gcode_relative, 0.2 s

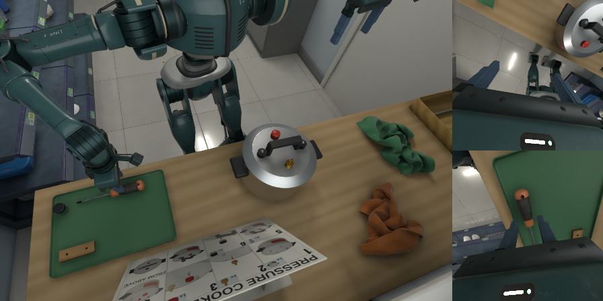R 311 -442 909, -1 0 -100, 97 -22 -1, 40. L 353 267 1209, 0 0 -100, 0 -100 0, 110. Base. Camera 677 -347 1552, -41 31 -86, 51 86 7

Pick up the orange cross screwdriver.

T1 G91 G1 X-0.9 Y-2.9 Z-3.0
